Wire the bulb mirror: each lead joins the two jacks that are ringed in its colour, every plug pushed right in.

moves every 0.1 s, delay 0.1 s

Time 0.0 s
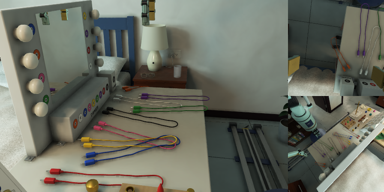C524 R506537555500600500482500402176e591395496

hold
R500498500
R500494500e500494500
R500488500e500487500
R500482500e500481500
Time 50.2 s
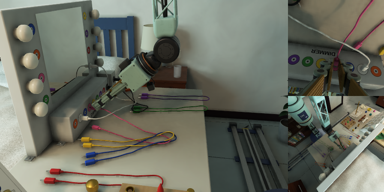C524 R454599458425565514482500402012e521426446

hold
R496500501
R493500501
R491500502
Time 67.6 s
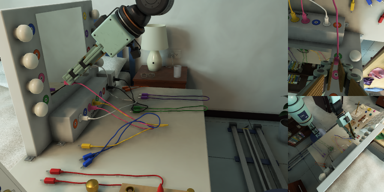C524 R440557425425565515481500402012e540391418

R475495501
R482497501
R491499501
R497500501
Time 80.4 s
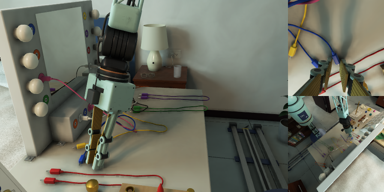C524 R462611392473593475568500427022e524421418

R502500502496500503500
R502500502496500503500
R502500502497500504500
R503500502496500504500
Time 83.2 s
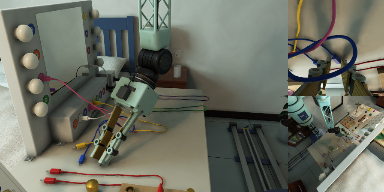C524 R467611397454572449574500433027e519432441

R503500505504492496500
R502500504503494497500
hold
R500501501501499499500
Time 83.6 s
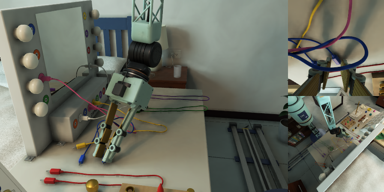C524 R468612399463577448581500442027e519430442

hold
hold
hold
R500500500500500500490
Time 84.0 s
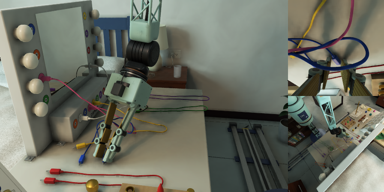C524 R468612399464578449582500442027e520430442

R500500500500500500490
R500500500500500500490
hold
R500500500500500500481
hold
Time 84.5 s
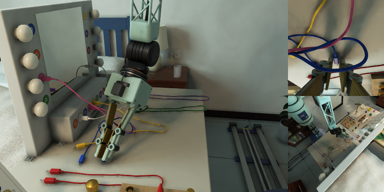C524 R468612399464578449582500442012e520430442

hold
hold
hold
hold
R500498499500495500500
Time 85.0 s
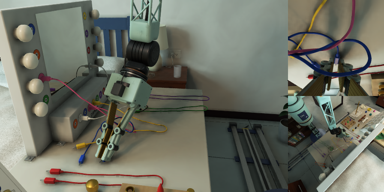C524 R468612399464578449582500442012e520430442

R499497497500489500500
R499497496500485500500
R498498495499482500500
R498499495499481500500
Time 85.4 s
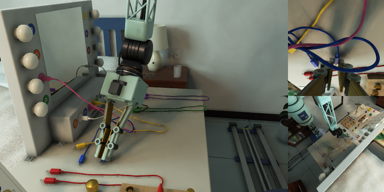C524 R467611398473578444590501457012e519431445

R498500496499481500500
R499501495499482500500
R499502495500483500500
R499503496500485500500
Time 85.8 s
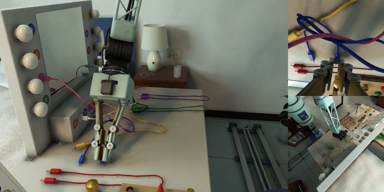C524 R467611396491578438599500485012e518436446

R499502497500488500520
R499501498500493501500
R500501499
hold
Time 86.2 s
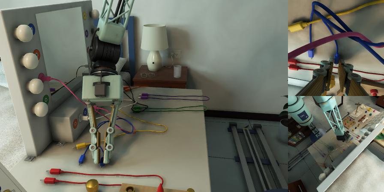C524 R466612394500578437600500500032e517439445

hold
hold
hold
hold
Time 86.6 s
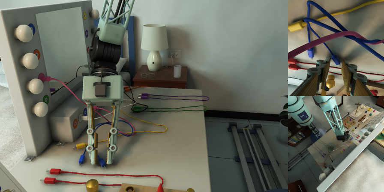C524 R466612394499578437600500500032e517439445

R500500501
R500499504
R500499508
R500500509
R500501508
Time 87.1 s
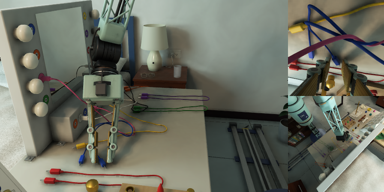C524 R466611397499578437600501500032e517439448

R500501504
hold
hold
hold
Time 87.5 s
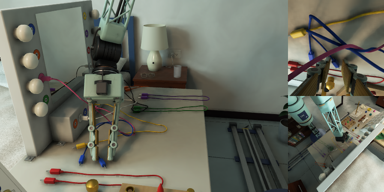C524 R466612398499578437600500500032e517439448

hold
R500500500501496500500
R499499499503491500500
R498499498504487500500
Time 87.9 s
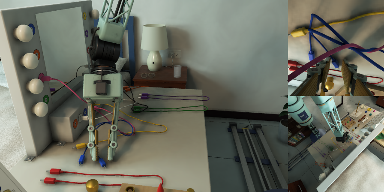C524 R466612398503579439600501506032e517440447

R497499497505485501495
R497501498505485501500
R498501498505487501500
R498501498504490501500
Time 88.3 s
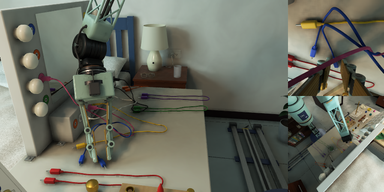C524 R465612397515583446596501528027e516442442

R499500499503493500500
R499500500502496500500
hold
hold
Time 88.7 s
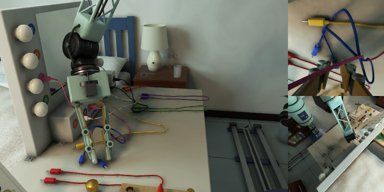C524 R464612397519585450594500535027e516443439

hold
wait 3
R501500499
hold
hold
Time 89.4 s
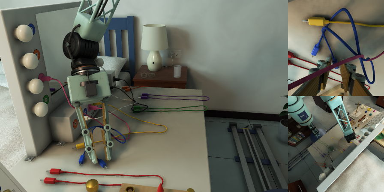C524 R465612397518585450594500534027e516443439

hold
R500500498
R500500496500500500473
hold
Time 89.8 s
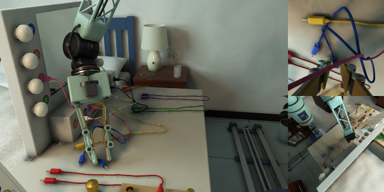C524 R465612396518585450594500534027e516443439

R500500499
hold
hold
hold
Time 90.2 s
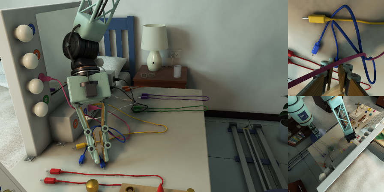C524 R465611396518585450594500534012e516442438

hold
hold
R501496501500502500500
R503491502500505500500
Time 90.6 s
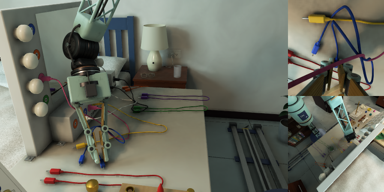C524 R465611396518584450594500533012e516442439

R504486503500509500500
R505484503500512500500
R505483504500512499500
R505482505500512499500
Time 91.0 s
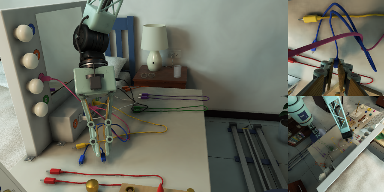C524 R467604397508585447599501517012e519431441

R505482505500511499500
R506481505499510499500
R506479505499512499500
R506479506499515500500
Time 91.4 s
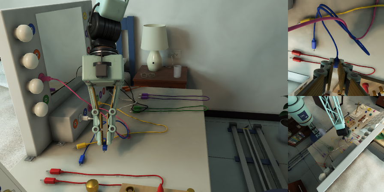C524 R469596400499584446600500498012e523419444

R506479506499517500500
R506480506498517500500
R506481505498517499500
R505482506498518499500
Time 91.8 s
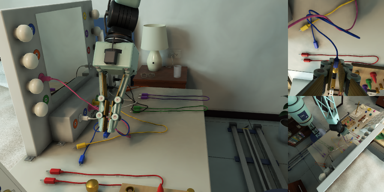C524 R472587402483583446596501471012e529407445

R505483506499518500500
R506483507499518500500
R506483507499518500500
R506484509499518500500
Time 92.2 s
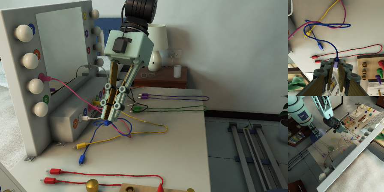C524 R474579405468582452584500445012e535397445

R506486512499517500500
R506487514499515500500
R505489515499514500500
R506492515500514500500
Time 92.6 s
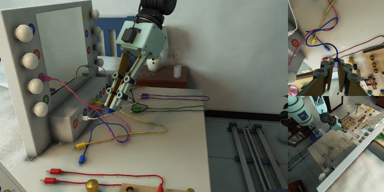C524 R477573412456580460566499425012e539390445

R505495516500516501500
R504496516500517502500
R504498517501518502500
R504500517501519501500
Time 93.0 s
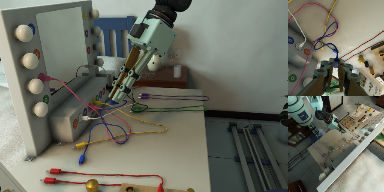C524 R479571419446579471548500412012e541387443

R504501516501520501500
R503502516501519501500
R503503516501519501500
R501504516501519502500
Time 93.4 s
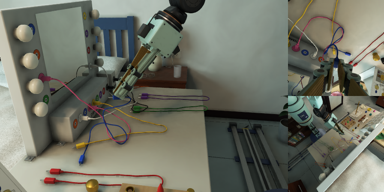C524 R481572426439578486521499402012e540388438

R500505516501519502500
R498505516501519501500
R497505514501516501500
R496506511501512501500
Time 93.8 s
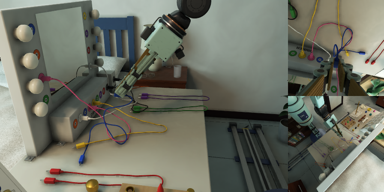C524 R481574433436577502495499400012e539391432

R493508512501507500500
R488512514501504498500
R479519517500503496500
R469525518499504495500
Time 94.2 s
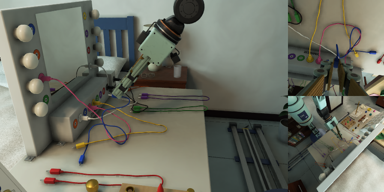C524 R475580440439579508487500401012e536395433

R465529516499505495500
R466529512500504496500
R471526509500502497500
R478524506500500497500
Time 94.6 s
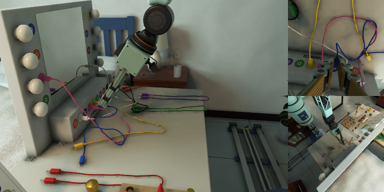C524 R461592446446583511481500402012e529406437

R485518504
R490513502499500500500
R496507500499500500500
hold
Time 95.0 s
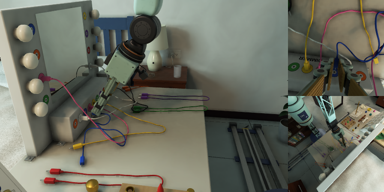C524 R456599447447584510481500402012e527412439

hold
hold
R499500500
R498499501
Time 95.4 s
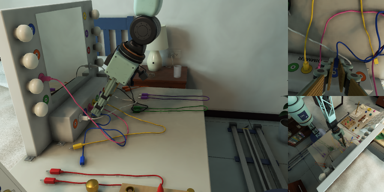C524 R456598447447584510482500402012e527412439

R496499502
R495499502
R494499501
R494499501
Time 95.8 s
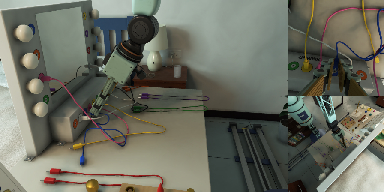C524 R453598448447584510482500402012e526412439

R495500501
R495500501
R495500501
R495500501
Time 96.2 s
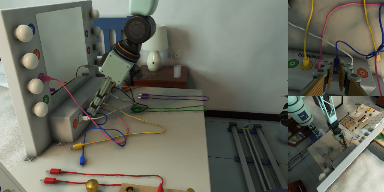C524 R452598448448585510482500402012e526412440

R493500501500500500500
R493499501
R493500501
R493500501
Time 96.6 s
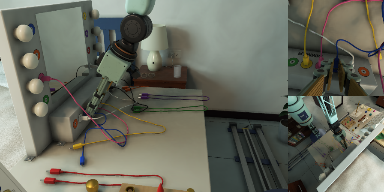C524 R450598448449585510481500402012e526413440

R491500501
R490500502
R490500502
R491500501
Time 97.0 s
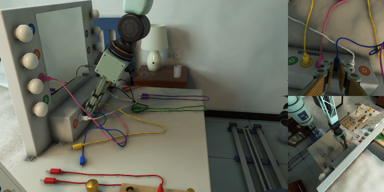C524 R449598449449586510481500402012e526413440

hold
hold
hold
R496500501
R499500500501500503510
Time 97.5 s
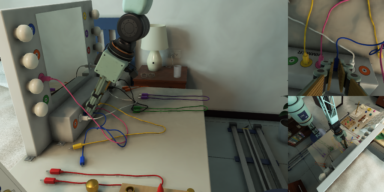C524 R449598449449585510481500402012e526413440

R500500500500500502509
hold
hold
R501499500
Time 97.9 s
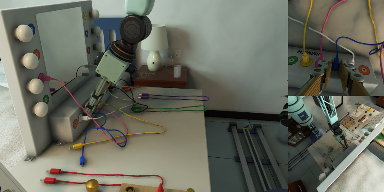C524 R449598449447585510481500402021e526413440

R505496499
R510491498
R517483496
R523476495
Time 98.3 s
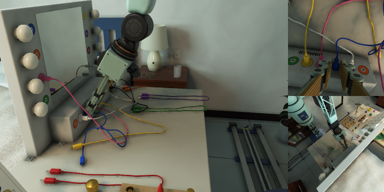C524 R452595448447584510481500402021e528408440

R527469494500497500500
R528465491500493500500
R525464485500490501500
R520468477500487502500
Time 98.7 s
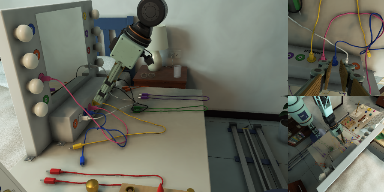C524 R465579443445583505490500400021e537393439

R509478465500485502500
R500490455499484502500
R490500450499483502500
R485508452499483502500
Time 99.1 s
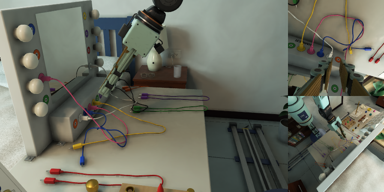C524 R466573426442581493513500401021e540389433

R477518459498483503500
R472527469498483503500
R470533481498485503500
R473531490498489503500
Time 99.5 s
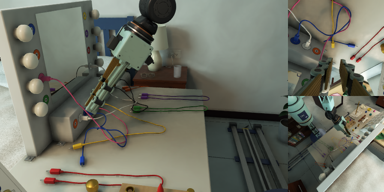C524 R456582412443580481533501406021e532402431

R480524496498493502500
R487515499
R494506500
R499503500
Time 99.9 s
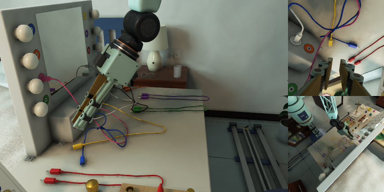C524 R448590411443578475541500409021e527410433

R500501500
hold
R499501500
R499505499
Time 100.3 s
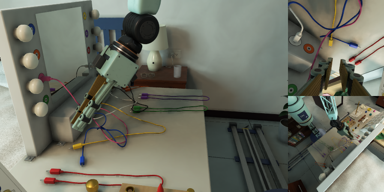C524 R448591411443578474541500409021e527411433

R498512499
R495521499500501500500
R493527500500502500500
R494527504
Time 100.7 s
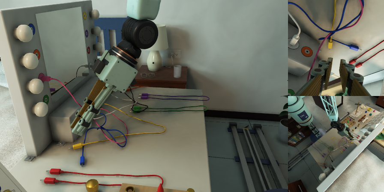C524 R447597410443578475540500408021e524419433

R494521509500501501500
R496514513
R498511513
R500510509
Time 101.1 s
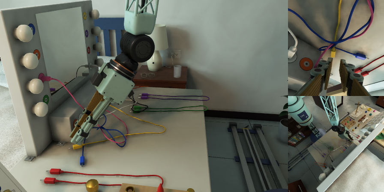C524 R445606414442578475539500408021e521426436

R501511504
R501510501
R502508501
R502505501
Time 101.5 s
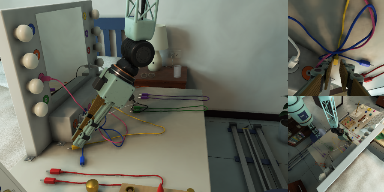C524 R445610416442578475539500408021e519430437

R501503500
hold
R500500500500500500479
hold
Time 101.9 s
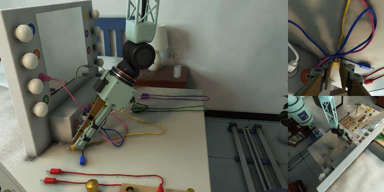C524 R445611416442578475539500408020e519430437

hold
hold
hold
hold
R500500500500500500510
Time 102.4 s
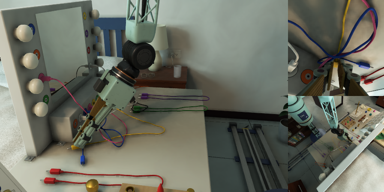C524 R445611416442578475539500408012e519430437

R500500500500500500509
hold
hold
R499501499
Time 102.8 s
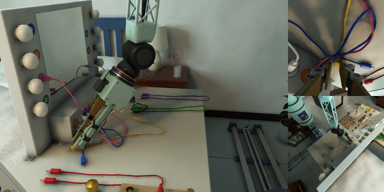C524 R445611416442578475539500408021e519430437

R497501498
hold
R498500500
hold
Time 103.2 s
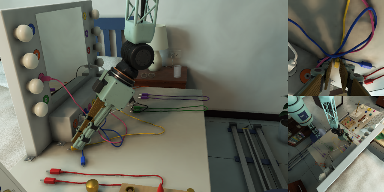C524 R444612416442578475539500408021e519431437

R500500500500500500479
hold
hold
hold
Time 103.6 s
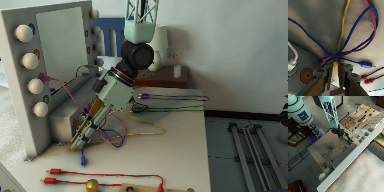C524 R444612416442578475539500408012e519431437

hold
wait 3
R500494499
R500487497
R500477494500501500500
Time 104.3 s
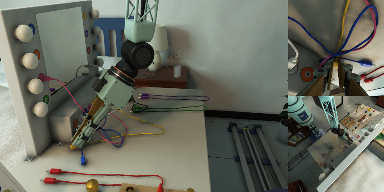C524 R444609415442577475539500408012e520428437

R499469492500502499500
R500462492500503499500
R502460492500503499500
R503456493500505500500
